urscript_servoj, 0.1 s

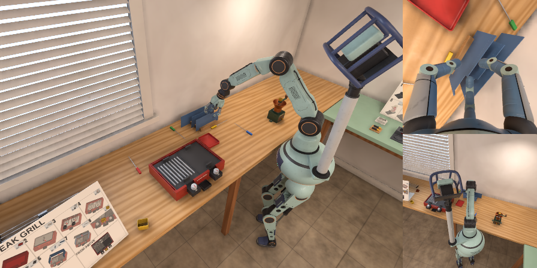R joints 21 30 99 15 26 1, 569 -201 152, 37 -5 -93, 76 -55 34, 39, tips 0 -28 147, 24 14 146, -24 14 147. Torso joints 317. Base. Camera 473 1171 1103, 8 -76 -64, -99 -14 4
servoj([0.3731, 0.5222, 1.7306, 0.2544, 0.4516, 0.0214])
rq_move(185)
set_thumb([0.000, -0.028, 0.147])
set_index([0.024, 0.014, 0.146])
set_middle([-0.024, 0.014, 0.147])
set_torso([0.317])
set_base([0.000, 0.000, 0.0000])

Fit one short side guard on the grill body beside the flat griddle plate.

servoj([0.3864, 0.5515, 1.6778, 0.2713, 0.4823, 0.0103])
rq_move(197)
set_thumb([0.000, -0.023, 0.147])
set_index([0.020, 0.012, 0.146])
set_middle([-0.019, 0.011, 0.147])
